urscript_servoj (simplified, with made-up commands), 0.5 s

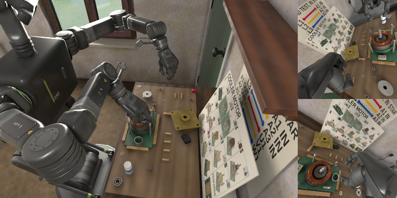R joints 108 28 -96 124 67 -96 108, 414 -67 165, 0 -1 -100, 97 -23 0, 39, tips 15 19 124, 24 74 125, 6 74 125, -10 41 66, -21 39 59. L joints 94 58 -83 102 96 -61 -5, 498 205 165, 0 0 -100, -65 76 0, 11, tips 17 -28 106, 17 -65 108, 6 -43 74, -10 -40 66, -21 -39 59. Torso joints 290. Base. Camera 546 -530 744, -13 70 -70, 99 15 -3
right: servoj([1.8889, 0.4883, -1.6701, 2.1565, 1.1778, -1.6712, 1.8801])
right: rq_move(150)
right: set_thumb([0.015, 0.019, 0.124])
right: set_index([0.024, 0.074, 0.125])
right: set_middle([0.006, 0.074, 0.125])
right: set_ring([-0.010, 0.041, 0.066])
right: set_little([-0.021, 0.039, 0.059])
left: servoj([1.6374, 1.0080, -1.4417, 1.7839, 1.6734, -1.0711, -0.0960])
left: rq_move(225)
left: set_thumb([0.017, -0.028, 0.106])
left: set_index([0.017, -0.065, 0.108])
left: set_middle([0.006, -0.043, 0.074])
left: set_ring([-0.010, -0.040, 0.066])
left: set_little([-0.021, -0.039, 0.059])
set_torso([0.290])
set_base([0.000, 0.000, 0.0000])

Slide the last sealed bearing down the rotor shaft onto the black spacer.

right: servoj([1.8435, 0.8962, -1.7817, 2.3710, 1.0073, -1.5247, 1.7070])
right: rq_move(149)
left: servoj([1.6368, 1.0096, -1.4414, 1.7834, 1.6745, -1.0711, -0.0982])
left: rq_move(224)
left: set_index([0.017, -0.066, 0.108])
